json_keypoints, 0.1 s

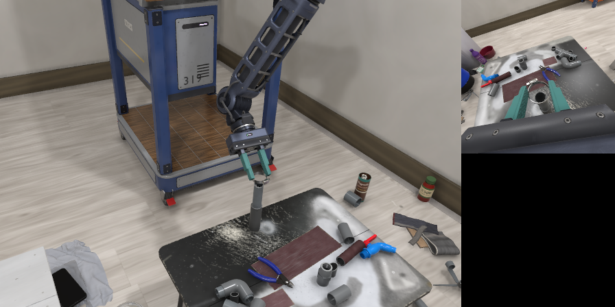R 778 -162 468, 81 -9 -58, -11 -99 0, 39. Camera 1459 -678 1118, -70 43 -57, 50 86 4
{"arm": {"points": [681.1, -151.3, 538.2, 781.0, -132.8, 467.9, 774.5, -191.6, 468.1]}}

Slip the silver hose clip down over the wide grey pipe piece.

{"arm": {"points": [679.5, -146.3, 531.4, 779.4, -131.3, 461.1, 772.8, -185.1, 461.3]}}
